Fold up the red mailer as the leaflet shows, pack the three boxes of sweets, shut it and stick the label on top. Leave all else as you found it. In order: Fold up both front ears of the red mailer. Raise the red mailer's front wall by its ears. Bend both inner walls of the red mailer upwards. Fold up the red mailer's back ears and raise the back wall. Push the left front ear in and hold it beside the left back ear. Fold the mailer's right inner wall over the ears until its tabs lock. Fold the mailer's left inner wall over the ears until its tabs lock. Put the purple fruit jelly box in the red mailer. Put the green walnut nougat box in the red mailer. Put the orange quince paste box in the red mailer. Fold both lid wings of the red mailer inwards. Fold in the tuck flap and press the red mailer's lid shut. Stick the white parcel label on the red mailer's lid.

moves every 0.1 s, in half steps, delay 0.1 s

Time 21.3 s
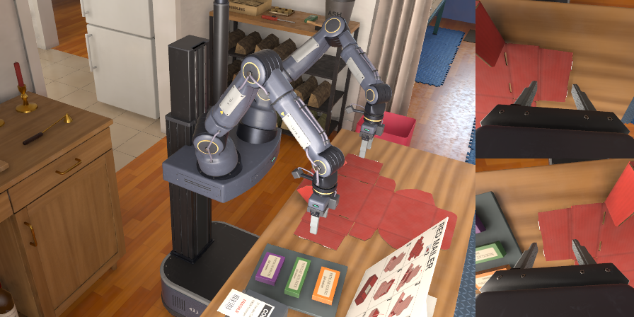C534 R572739521503600505549494587070e525632560 L630739625497600495549506587070e601648691

R497498501
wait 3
L497498501
hold
L497498501
L497498501
hold
R500502500 L497500501
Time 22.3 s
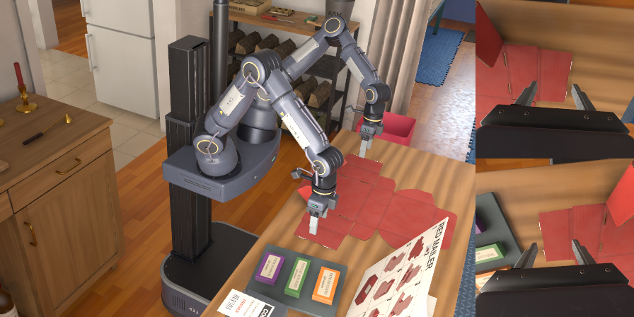C534 R572739521503600505549494587070e525632560 L630739625497600496548505587070e601647691

R503514499 L500514500
R504528500500498500500 L502528501498500499500
R504538500 L502538501
R503540499 L501540503
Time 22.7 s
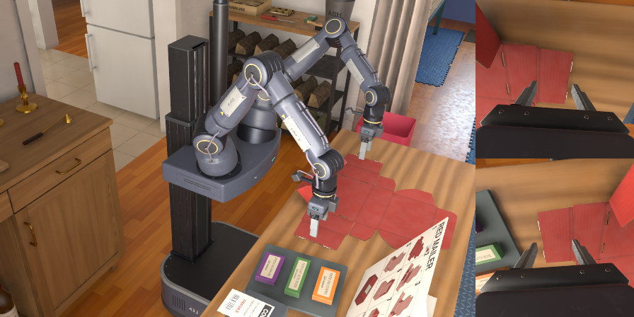C534 R573743521502600505548494587070e528635559 L631743625497600495548506587070e603649691

R500536500 L499536502
R501528503 L496528498
R504516511 L493516492e512514493
R507504517 L487504485
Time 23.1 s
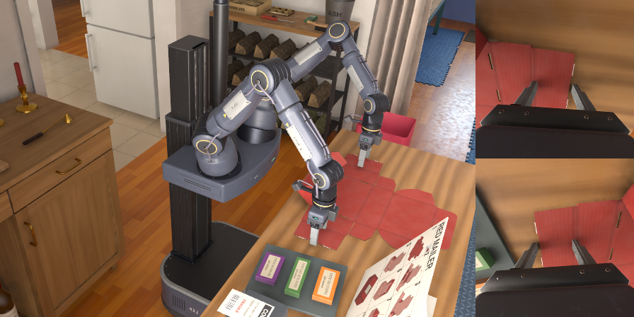C534 R574750521502600505548495587070e531637557 L631750625497600495548506587070e605652689

R506502519 L488500483
R504496511e504500506 L490496488
R504484511 L492484489
R505472512 L492472489
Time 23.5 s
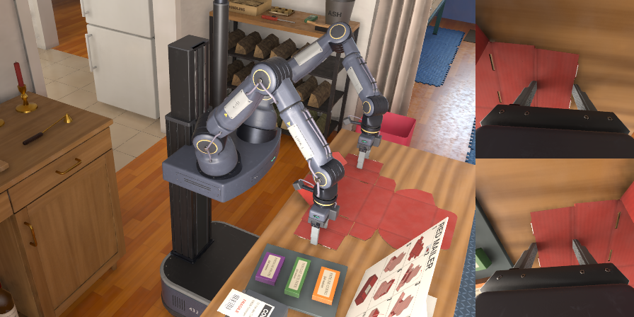C534 R575750522502600503549496587072e532636559 L630750623498600496548504587072e605652689

R506464516 L489464486
R508462520 L486460482
R510462525 L485460477
R509468522 L486466480
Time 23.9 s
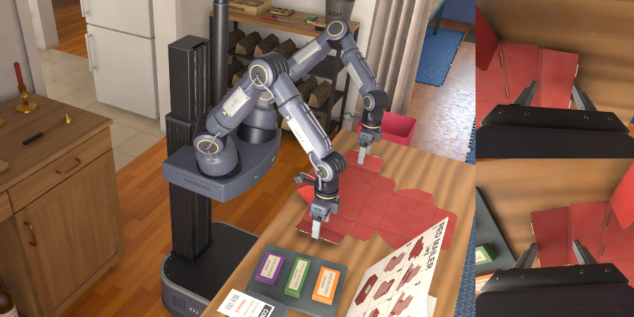C534 R575742524502600503549496587072e528633562 L629742622498600496548504588072e602648688

R495488496510498494500 L502488505489500504500
R479514465516500490500 L519512534485500508500
R477542464515500492500 L518542536485500508500e516532545
R489558486512500495500 L506558516488500505500
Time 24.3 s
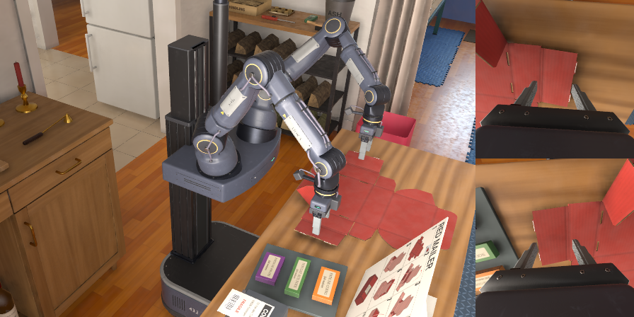C534 R573742520506599510548489587070e526635555 L631742625495599490548511587070e603651695

R506540514 L492542489494500504500
R515508529 L483510472
R515478532 L480476468
R510452520499500497500 L486452478498500499500
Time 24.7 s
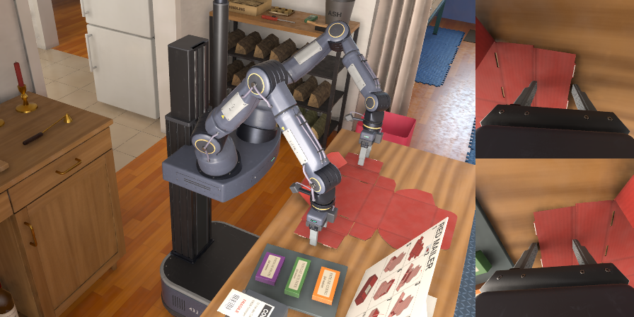C534 R575749523507599513548486586072e528636555 L630749623493599487548515587072e604652693

R512444530495498493500 L480442472495502491500
R517452537490498488500 L476450466494502484500
R519464543486500487500 L475462461496500480500
R521474544486500488483 L475474461498498481483
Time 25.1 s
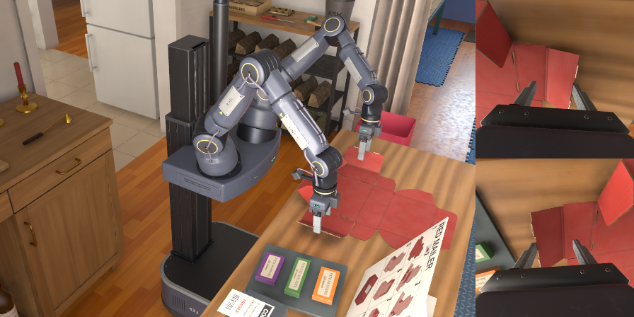C534 R577738527512599505547490588071e521629562 L627738619502599487549511587071e598645691

R516482535489502495500 L480482468502498487500
R512490526494502499460e507494528 L485490477503500495460
R502500510496500503460e512500517 L494498490504500497464
R495504496496500503460 L502504505504500495460
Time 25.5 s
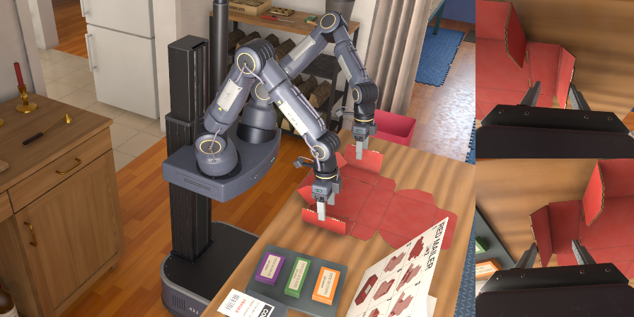C534 R580735533514599497548495588055e521628568 L624735613510599489549505587042e597642686

R493506488495500502460 L505506513506500496465
R493506488495500502466 L505506513505498498500
R494504495
R496502498497502501500 L499500502501500498500
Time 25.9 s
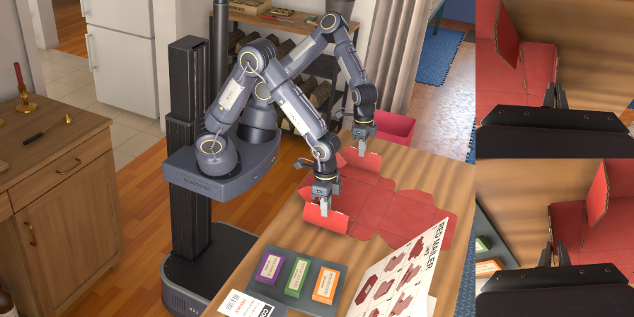C534 R579737530512599494548500588003e522628569 L626737615512599493548500588002e597642686

R500500504500500500500
hold
hold
R500488504 L496490498
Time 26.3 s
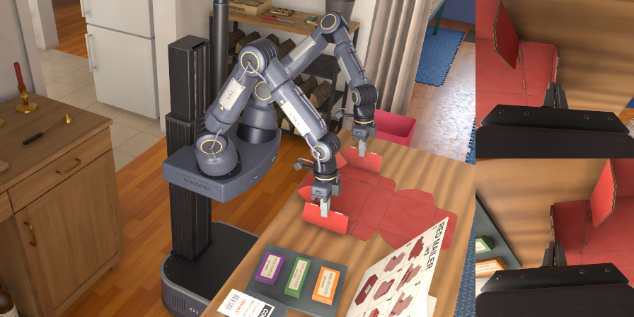C534 R579737530512599493548501588002e523628569 L626737616513599494548499588002e597642685

R501476507 L495478496e498500508
R502466510 L493466492
R506460514 L493458488
R510454520 L487452480
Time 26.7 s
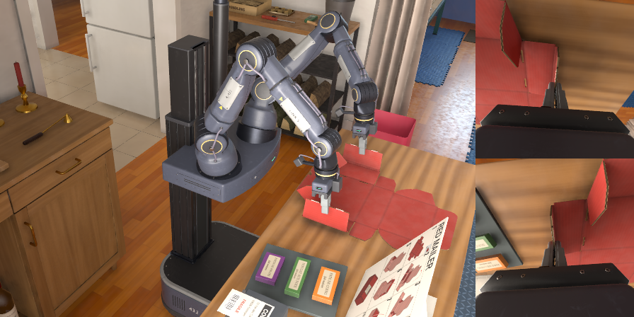C534 R579732531512599493548501588002e520626571 L625732615513599494548499588002e595641686

R515450529 L483448472
R519450538 L476450462
R523458545 L475458456
R525468548 L472468453
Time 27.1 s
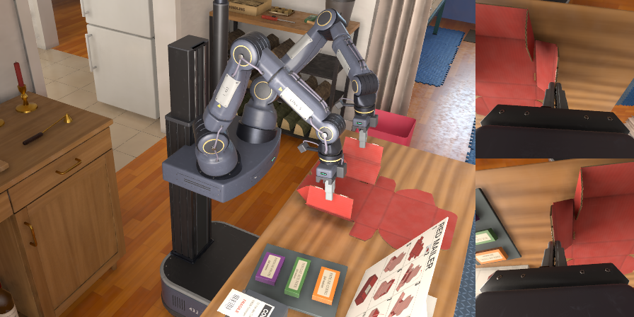C534 R583722537512599493548501588002e516624575 L622722609513599494548499588002e593639683

R524478547501500498528 L474476454497500501528
R515488529 L482488469
hold
L496498498
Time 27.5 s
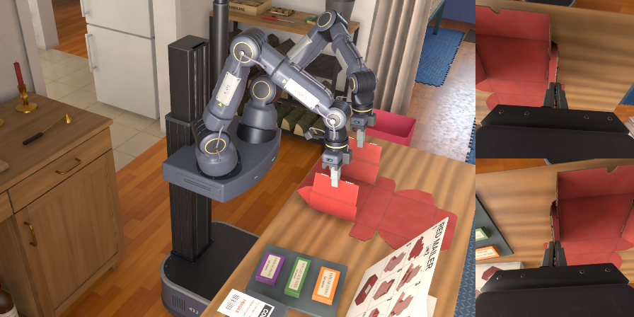C534 R587718545512599493548501587006e516624578 L618718601513599494548499588004e594639678

R497498501
hold
R498494499 L499494502
R501476489 L510474503
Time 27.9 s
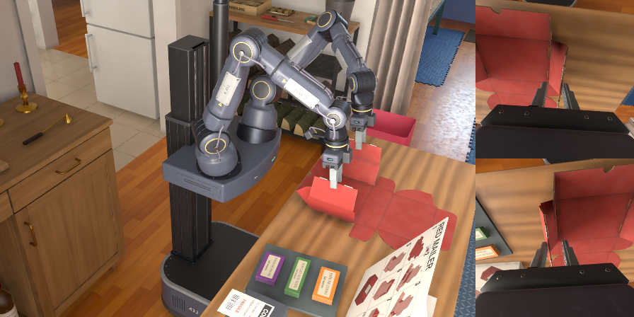C534 R587718545512599493548500588030e516624577 L618718601512599493548500588030e593639679

R509458478502500501500 L524456505
R528462456507500504500 L554462500498500508500e522518500
R551482436513500504500 L580482490497502514500e548542483
R569504422519498507500 L602506483497502521500
